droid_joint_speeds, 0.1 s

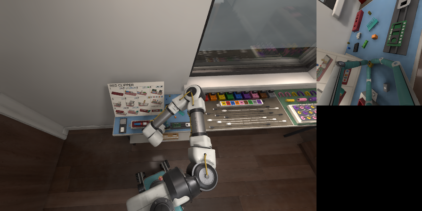R joints 102 29 -128 128 -136 102 147, 482 -241 17, 59 -50 -63, -48 41 -77, 13, tips 0 -10 198, 12 5 199, -13 6 199. Torso joints 305. Base. Head -22 60. Camera 101 -32 1010, 46 -19 -87, -38 -92 0

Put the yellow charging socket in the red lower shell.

[0.07, 0.03, 0.04, 0.04, 0.07, 0.02, -0.04, 1.00, 0.000, 0.000, 0.000, 0.000, 0.000, 0.000, 0.000, 0.000, 0.000, 0.000, 0.000, 0.000, 0.00, 0.00, 0.00]
